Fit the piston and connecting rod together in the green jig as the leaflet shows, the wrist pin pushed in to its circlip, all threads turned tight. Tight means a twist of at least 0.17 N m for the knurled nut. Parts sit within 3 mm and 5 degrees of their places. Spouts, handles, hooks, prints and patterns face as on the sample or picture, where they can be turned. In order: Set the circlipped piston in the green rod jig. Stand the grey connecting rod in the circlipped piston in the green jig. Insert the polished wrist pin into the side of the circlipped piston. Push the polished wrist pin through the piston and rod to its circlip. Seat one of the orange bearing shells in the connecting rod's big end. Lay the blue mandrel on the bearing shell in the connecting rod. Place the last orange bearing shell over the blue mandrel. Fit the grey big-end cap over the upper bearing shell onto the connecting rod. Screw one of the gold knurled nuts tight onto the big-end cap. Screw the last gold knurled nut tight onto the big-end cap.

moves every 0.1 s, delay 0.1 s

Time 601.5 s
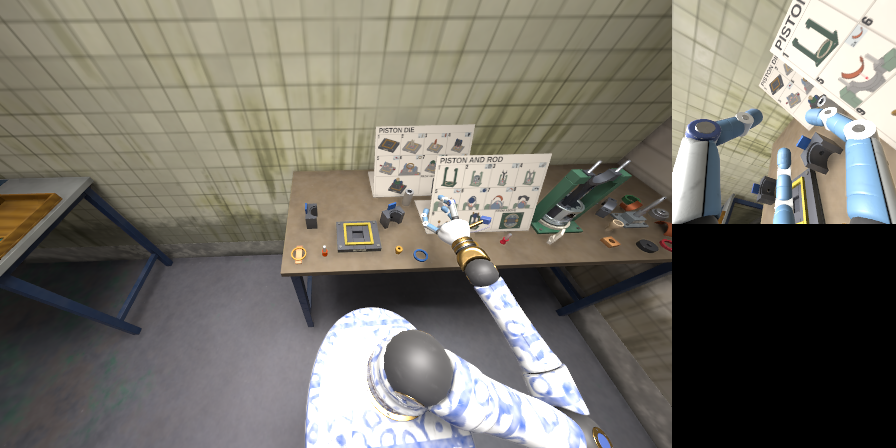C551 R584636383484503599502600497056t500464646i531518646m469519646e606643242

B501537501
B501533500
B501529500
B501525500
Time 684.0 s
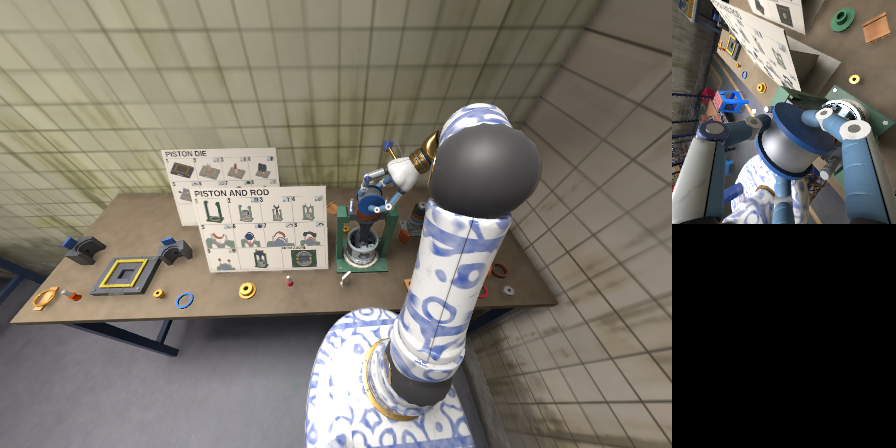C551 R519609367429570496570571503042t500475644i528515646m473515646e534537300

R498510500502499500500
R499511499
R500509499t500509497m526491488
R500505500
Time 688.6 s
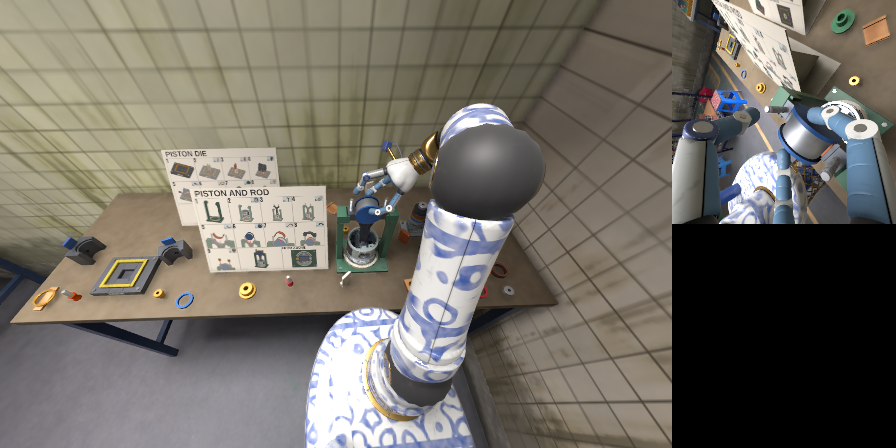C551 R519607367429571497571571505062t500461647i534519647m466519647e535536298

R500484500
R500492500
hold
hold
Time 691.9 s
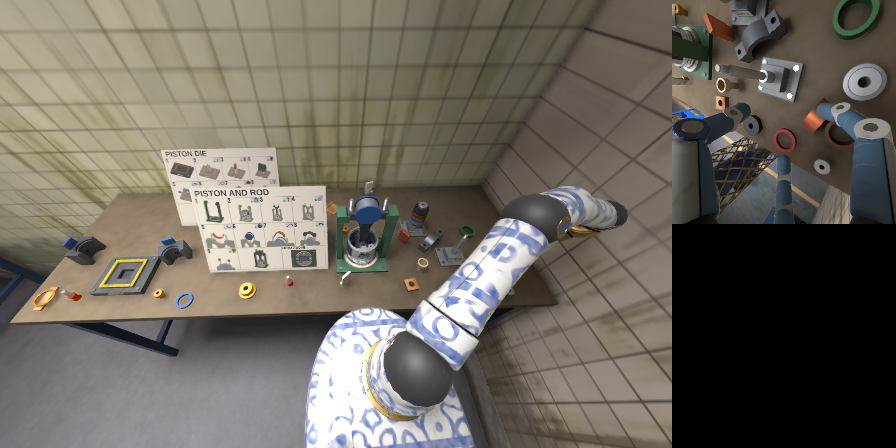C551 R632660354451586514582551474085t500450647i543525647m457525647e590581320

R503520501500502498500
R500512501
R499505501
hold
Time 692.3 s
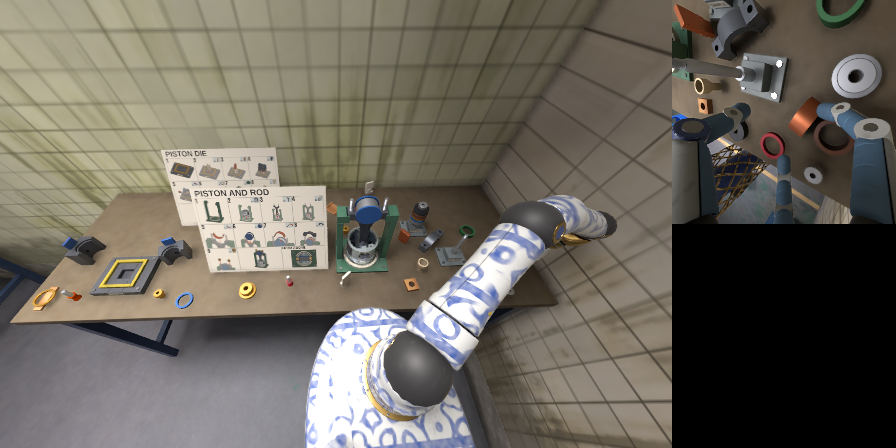C551 R633666355453587515582550472085t500450647i543525647m457525647e591584321

hold
hold
R497509501501500500500
R495519502502500500500
R494523503
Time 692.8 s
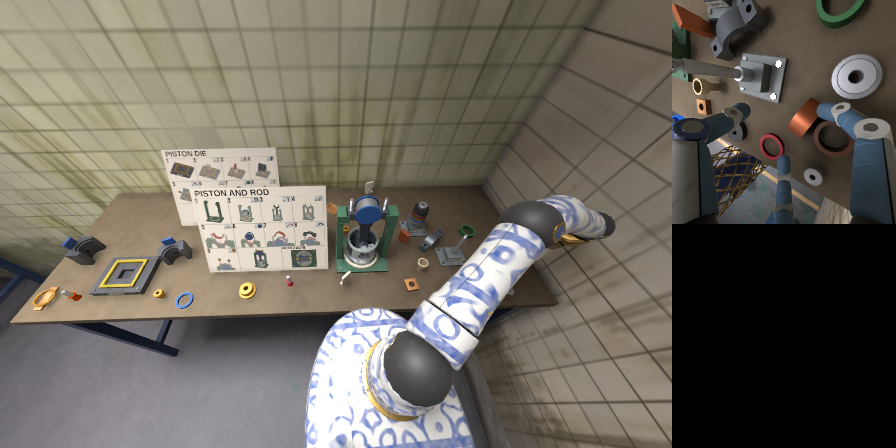C551 R633669355453587516582550473085t500450647i543525647m457525647e591585322

R494523502
R494521501
R495518501
R497511501
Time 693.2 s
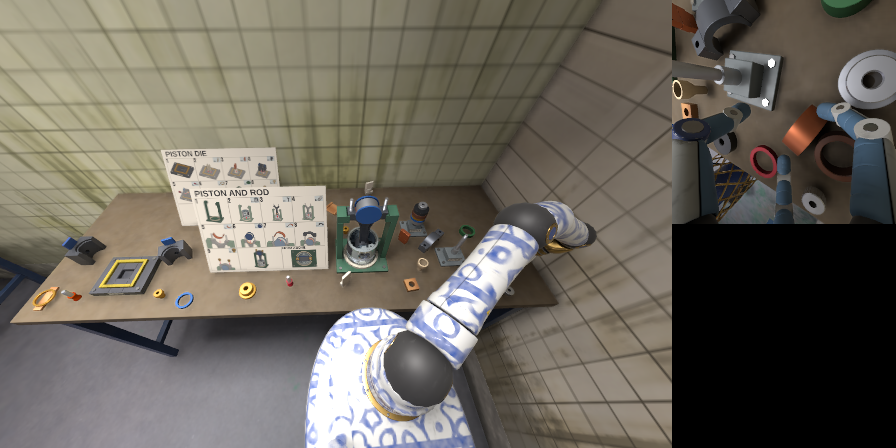C551 R630678356453587517582550473085t500450647i543525647m457525647e591588323

hold
hold
Rt500503500i498499500m502499500
Rt500508500i493496500m507496500
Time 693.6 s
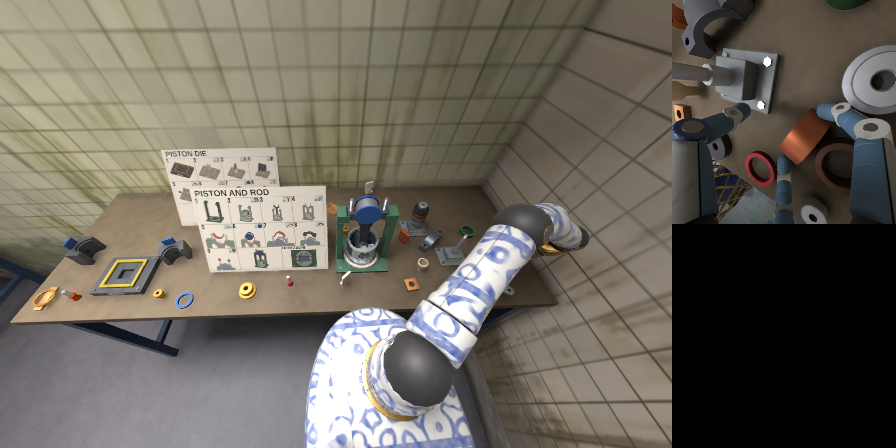C551 R630680356453587517582550473084t500450647i543525647m457525647e591588323

R500500500t500512500i490494500m510494500
Rt500512500i490494500m510494500
Rt500512500i501501500m499501500
Rt500509500i498501499m502501499
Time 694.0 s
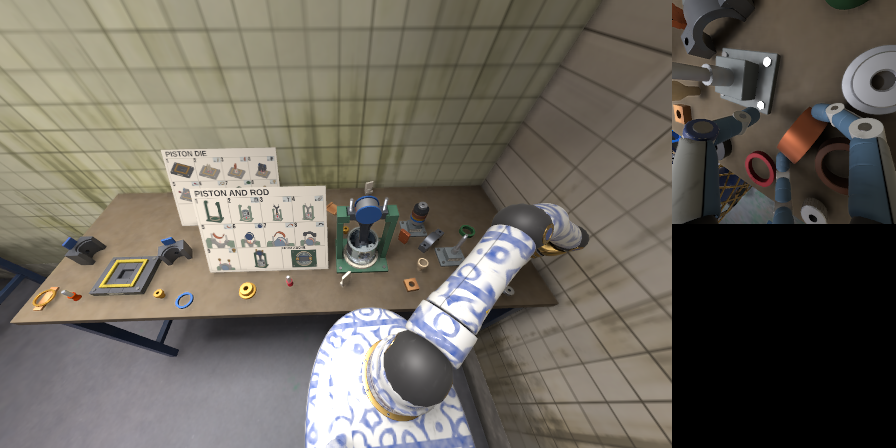C551 R630680356453587517582550473068t500464647i540521647m461521647e591589323

Rt500501499i493498498m507498498
Rt500501499i488495498m512494498
Rt500503498i486493497m514493497
hold
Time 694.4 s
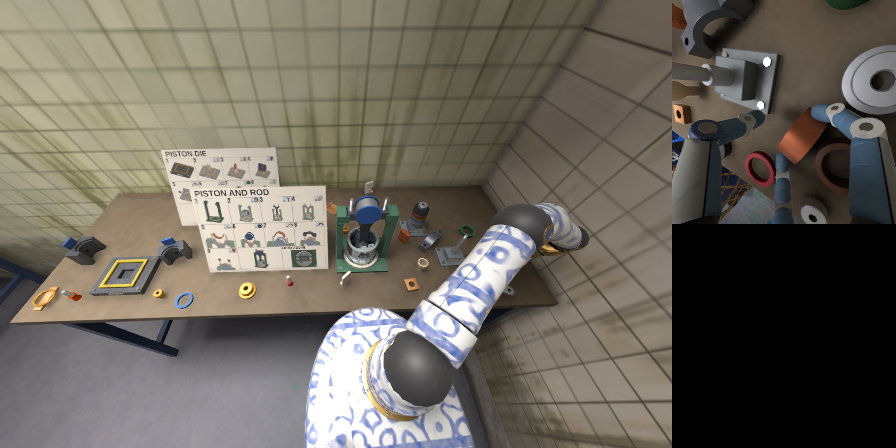C551 R630680356453587517582550473063t500468646i539519646m461519646e591589323

hold
hold
hold
Rm513497498
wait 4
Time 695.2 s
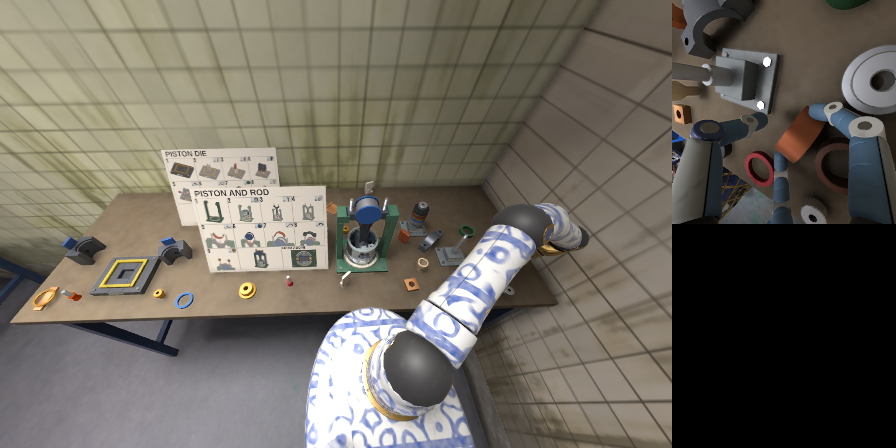C551 R630680356453587517582550473060t500471645i539517646m462517646e591589323

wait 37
R498500500500505500500
R496500500500510500500
R494499499500513500500
R493499499500516500500
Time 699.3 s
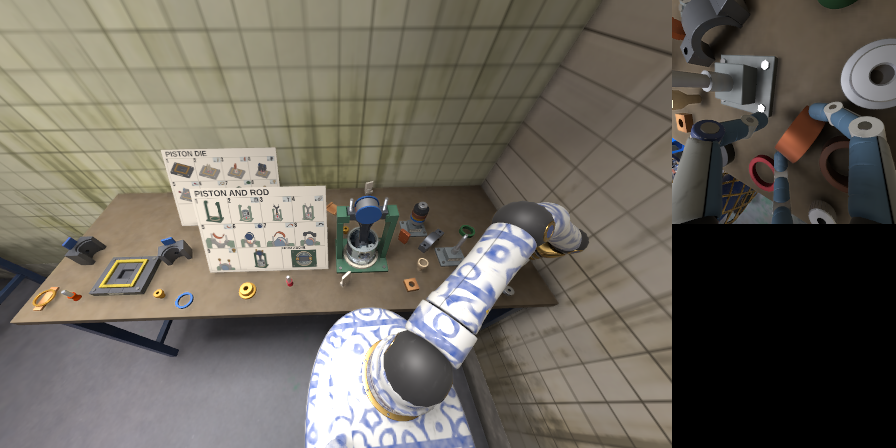C551 R628680356455586523578550463060t500471645i539517646m462517646e589585323

R492499499500518500500
R492499498500518500500e488484502
R493500498500518500500
R493500499500518499500
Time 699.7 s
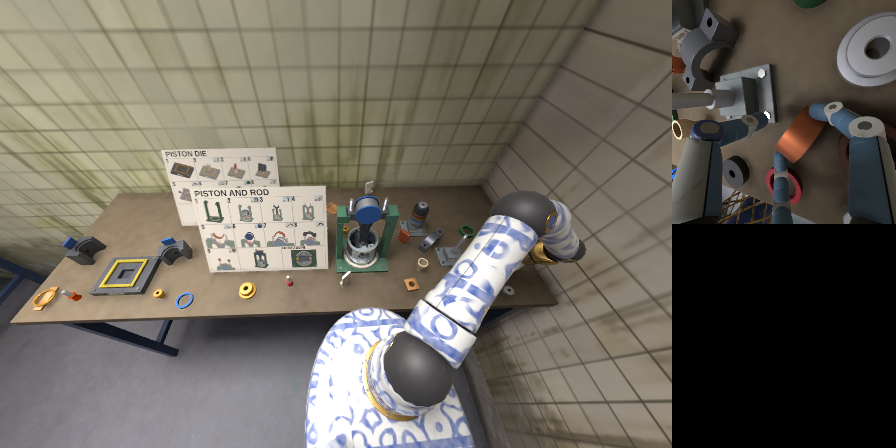C551 R625680356462586534566551444060t500471645i539517646m462517646e584578324

R493499499500518499500
R493499499500518500500
R493499499500518500500
R493499499500517500500
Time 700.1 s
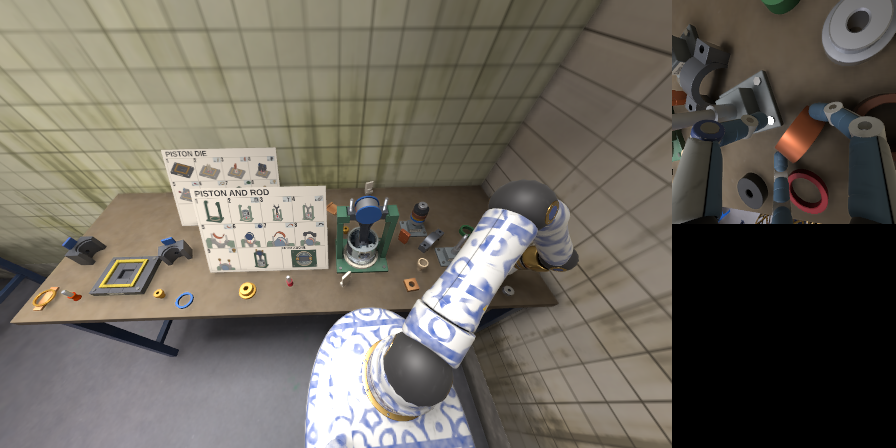C551 R623680356473586543549551429060t500471645i539517646m462517646e580572323

R492500498500517500500
R493500498500518500500
R494499498499517500500
R494499498499515500500
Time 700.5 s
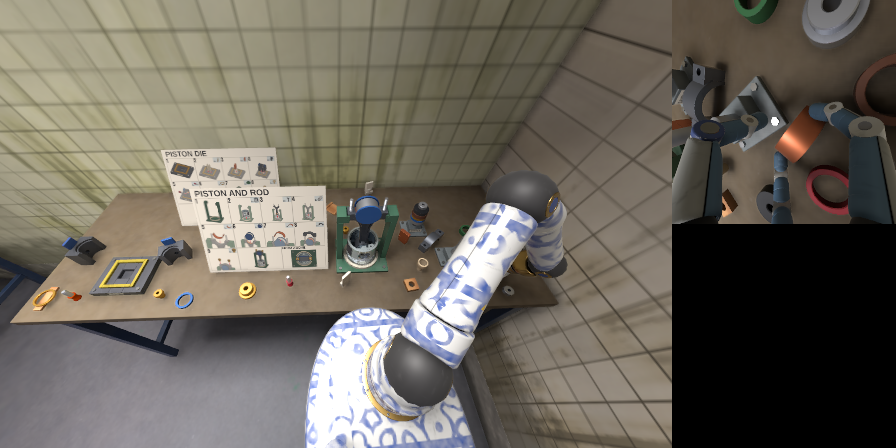C551 R620680355485586548529551419060t500471645i539517646m462517646e575566322

R495500499500512500500
R497500499500508500500
R499500499500504500500
hold
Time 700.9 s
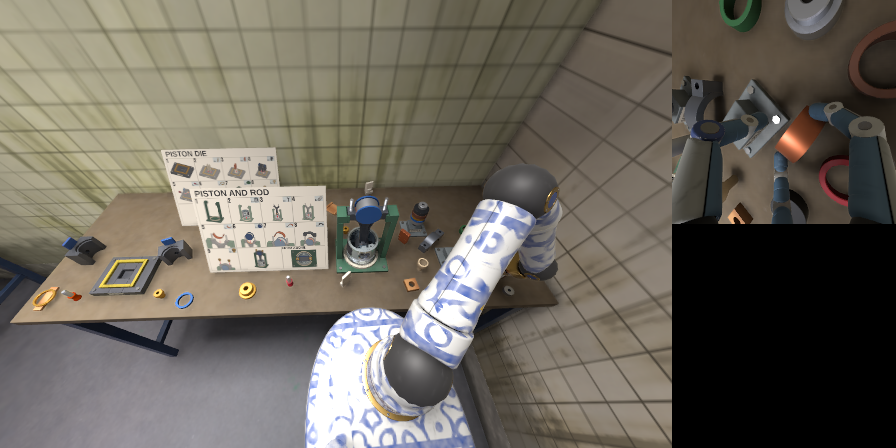C551 R619680355491586550518551416060t500471645i539517646m462517646e573564322

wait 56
Rt500499500i488497498m512497498
Rt500492501i494500499m506500499
Rt500483502i502505500m498505500
Rt500481502i505507501m494507501
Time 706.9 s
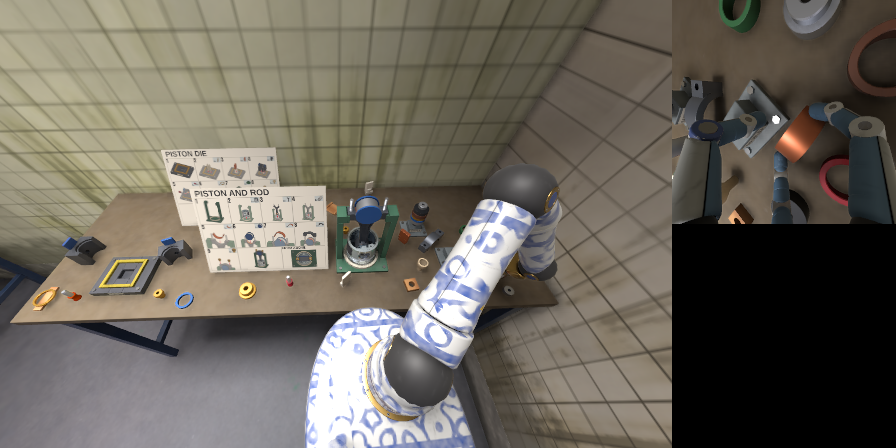C551 R619680355491586550518551416067t500463646i540518646m461518646e573564322

Rt500486501i505507501m494508501
Ri504506500
Ri501502500m499503500
hold
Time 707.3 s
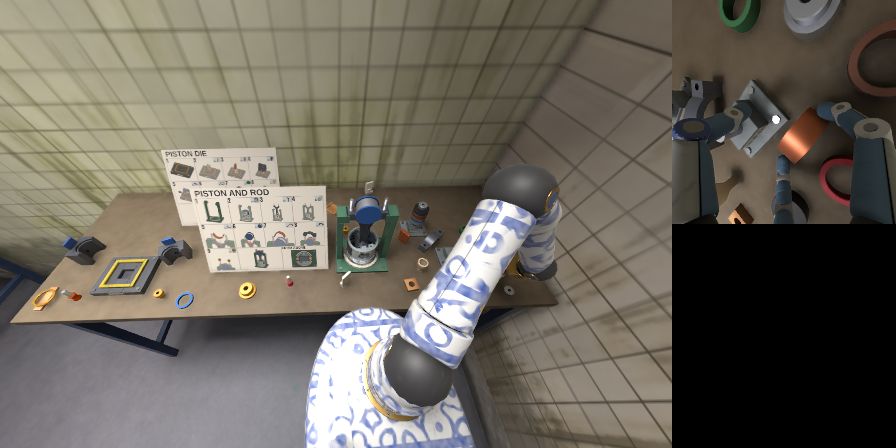C551 R619680355491586550518551416086t500450647i544526647m456525647e573564322

R500497499501500500500
R500491498504500500500
R501487495508500502500
R502489491512499503500
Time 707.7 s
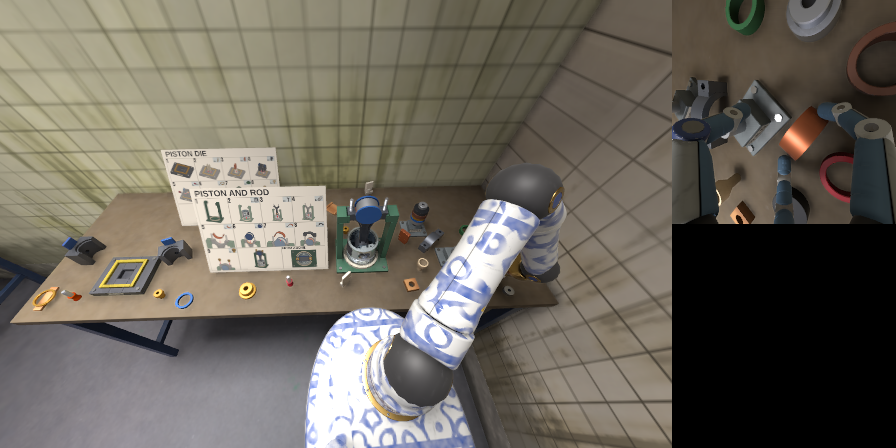C551 R619677354490583555517556419086t500449647i544525647m456526647e574562319

R502493488516499504500
R502495487518499504500
R503495488518499504500m500499500
R503495489517499504500
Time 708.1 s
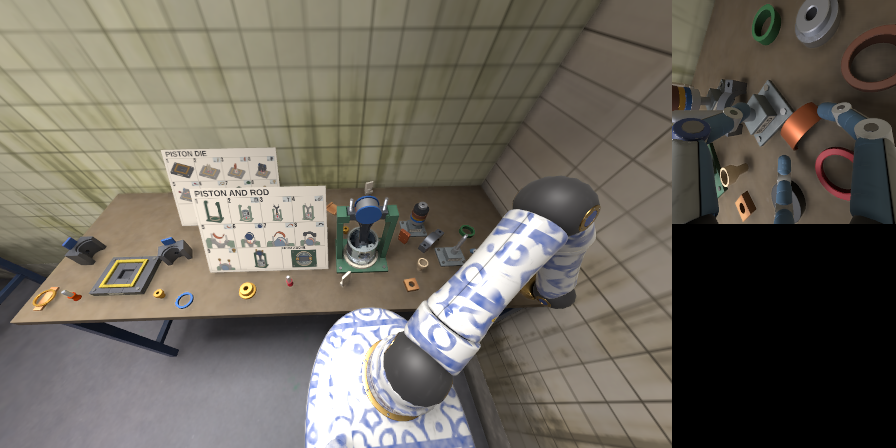C551 R620674349485567573515574435086t500449647i544525647m456526647e585565312

R502495490516499504500
R502496492513499503500
R502497494509499502500
R500499497
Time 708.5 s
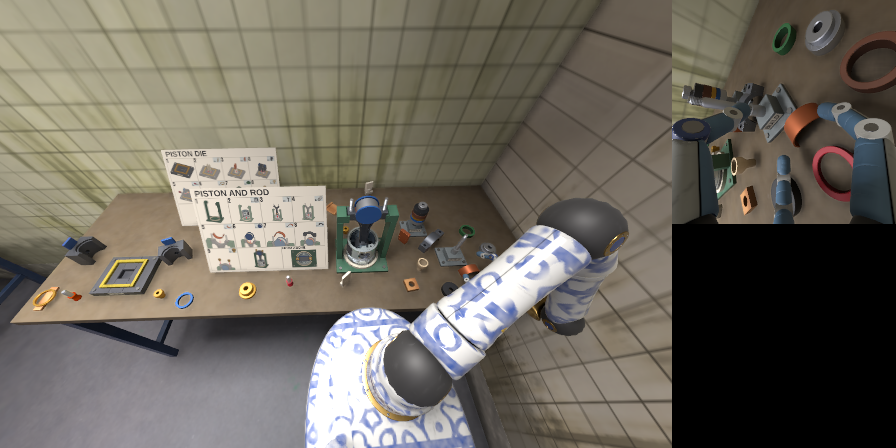C551 R621672346481552583512586450085t500449647i544525647m456525647e593570306

hold
hold
hold
R500506502500501501500
R499512504500503501500
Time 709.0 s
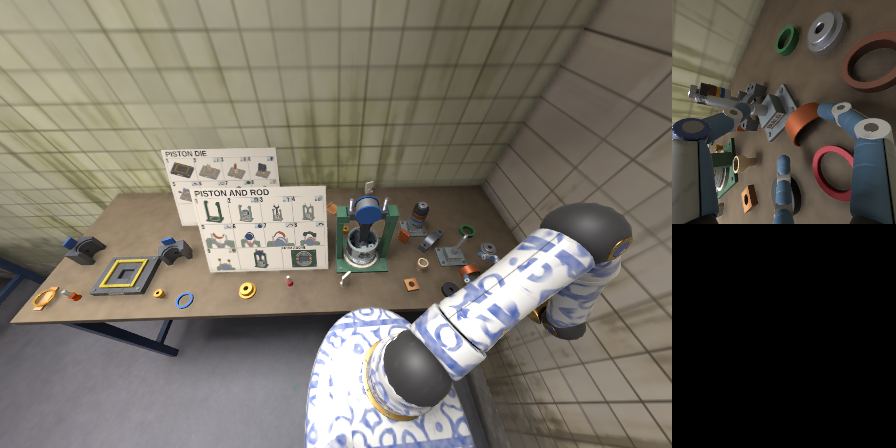C551 R621672346481551584512586451085t500449647i544525647m456525647e594571306

R499514505
R498513506
R498512507
R499510506
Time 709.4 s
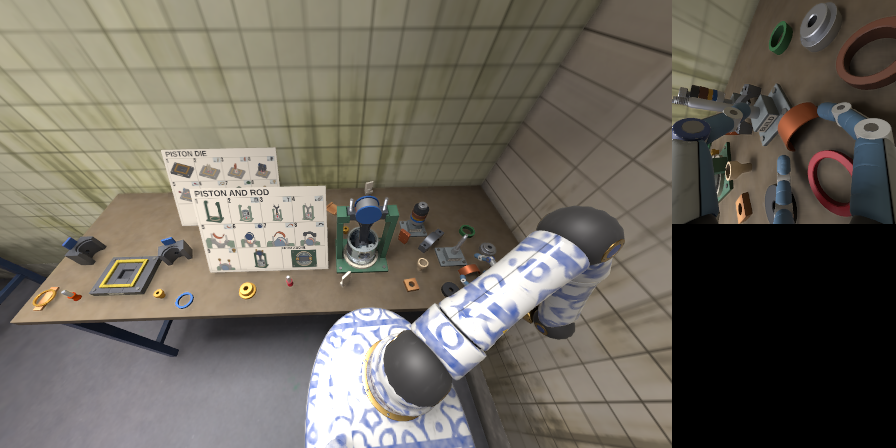C551 R620678348483551584510586450085t500449647i544525647m456525647e595575308

R499506503
hold
Ri500503500m500502500
R500501501
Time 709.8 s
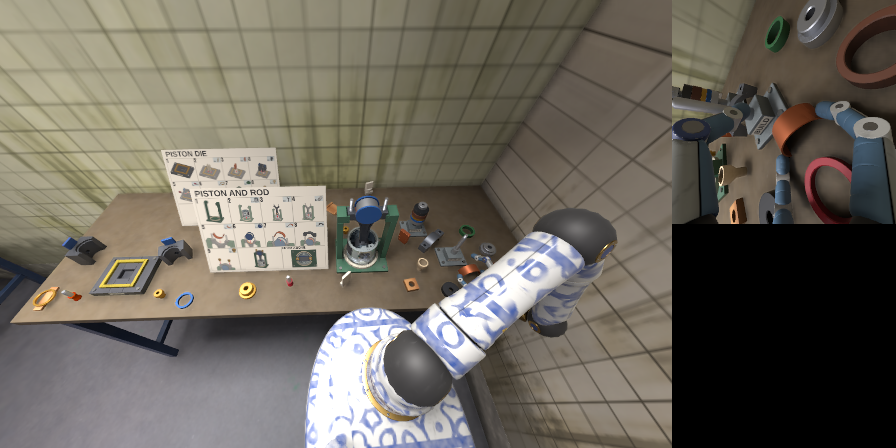C551 R620680350483551584510586450084t500449647i544523647m456523647e596576309

Rt500503500i496501500m503501500
R500502501t500508500i492498500m508497500
R500503501t500512500i488496500m511495500
Rt500512500i496500500m503500500
Rt500512500i500503500m500503500
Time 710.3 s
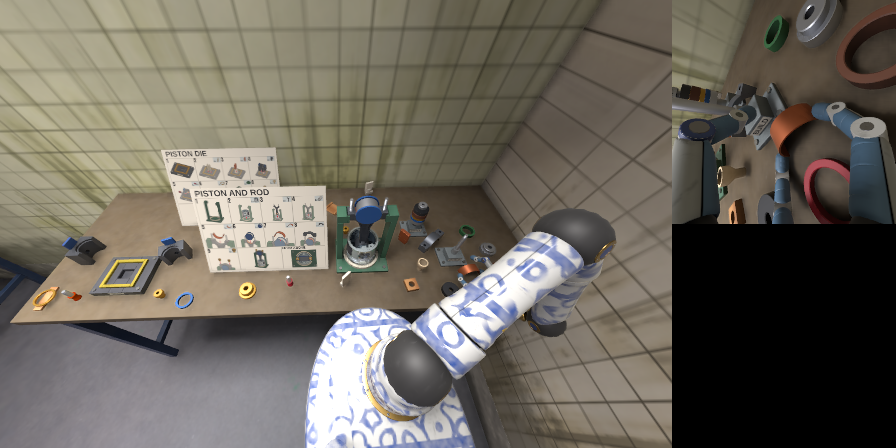C551 R620680350483551584510586450071t500460647i540519647m459520647e596576309

Rt500509500i498502500m503502500
Rt500501499i493500499m508499499
Rt500501498i488497498m512496498
Rt500503498i485495498m515495498
Rm514495498
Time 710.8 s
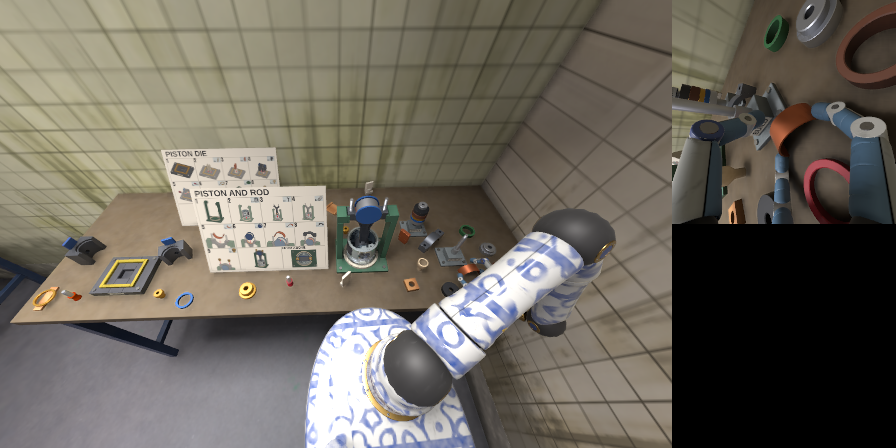C551 R620680350483551584510586450066t500467646i540519646m460520646e596576309

Ri486496498
hold
hold
hold
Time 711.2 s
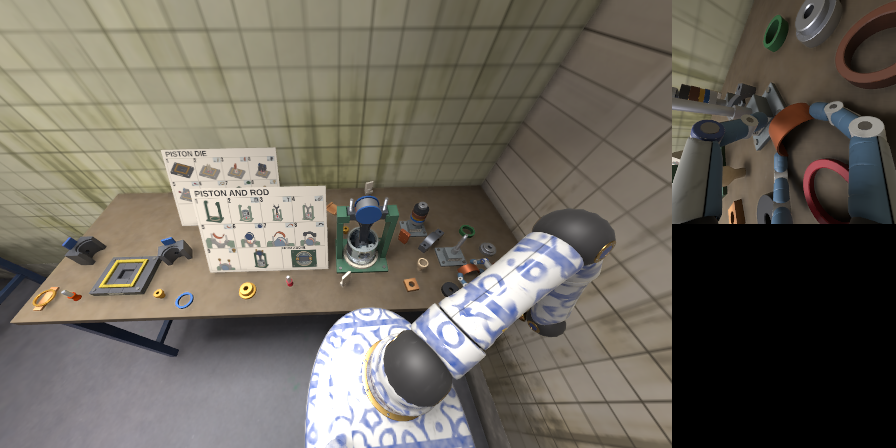C551 R620680350483551584510586450062t500471645i540518646m460518647e596576309

hold
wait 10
R499490500
R499479501
R497471502500501500500
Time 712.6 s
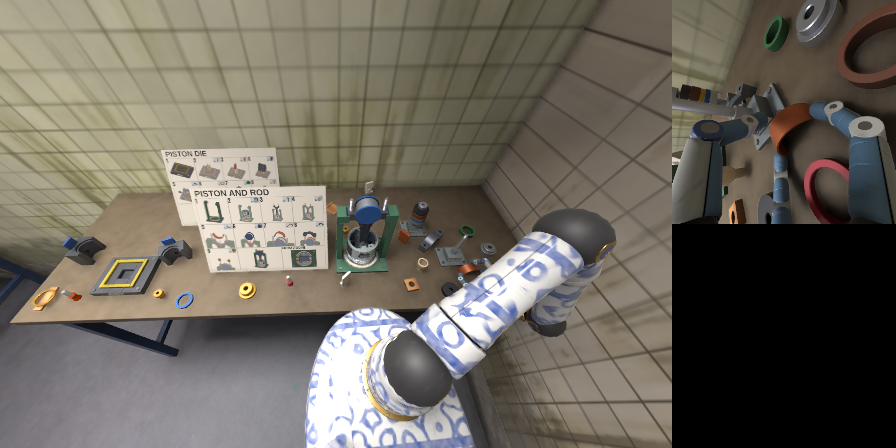C551 R620678350483551584510586450062t500471645i540518646m460518647e594573308

R496469503
R495473504
R496481504
R498490502
